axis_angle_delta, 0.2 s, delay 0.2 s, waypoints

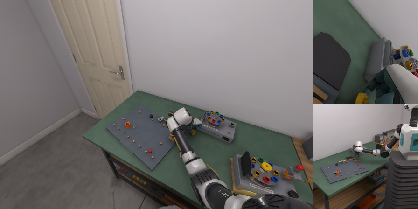R 460 -445 892, -24 -12 -96, 44 -90 0, 17, tips 15 24 124, 15 68 125, 6 45 64, -10 42 57, -22 41 52. Base. Head -22 38. Camera 76 -37 1524, 72 -29 -62, -38 -93 0

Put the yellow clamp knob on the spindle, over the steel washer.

position: -0.6 0.0 0.0; rotation: 0.45 -0.89 0.00 18.7; gripper: 0.2; thumb: 0.1 0.7 -0.2; index: 0.1 -0.6 -0.1; middle: 0.0 0.0 0.0; ring: 0.0 -0.1 0.1; little: 0.1 -0.1 0.1
base: 0.0 0.0 -0.1
